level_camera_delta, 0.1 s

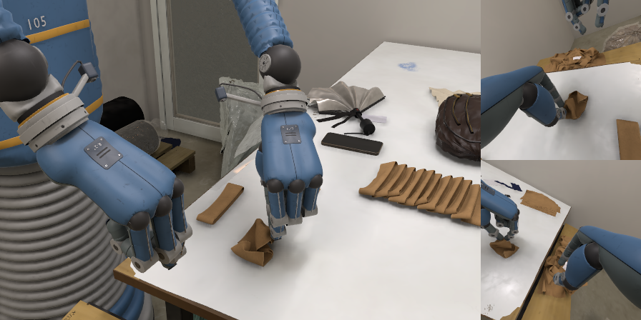R -130 464 580, 7 99 12, 87 0 -49, 14, tips 26 47 198, 29 102 200, 11 70 120, -18 65 106. L 73 565 780, 0 100 -1, -15 1 99, 0, tips 27 -63 195, 31 -89 197, 11 -72 101, -18 -69 90. Camera 1411, 0 47 88, 100 0 0

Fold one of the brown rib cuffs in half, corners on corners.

R499499500500500500499t500500499i500501500m500500500r500500500 L486451494501479499500t500498500i500502499m500500500r500500501
